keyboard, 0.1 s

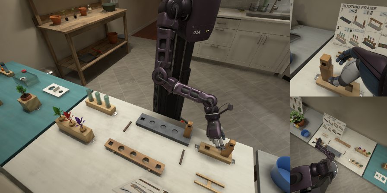R 356 616 378, 51 82 -26, -46 0 -89, 44, tips 13 11 104, 19 67 105, 5 67 105, -9 33 56, -18 32 50. Base. Camera 724, 0 66 75, 100 0 0

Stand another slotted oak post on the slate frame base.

> d2 f3 s1 x2 thumb 0 3 0 index 0 -3 0 middle 0 -3 0
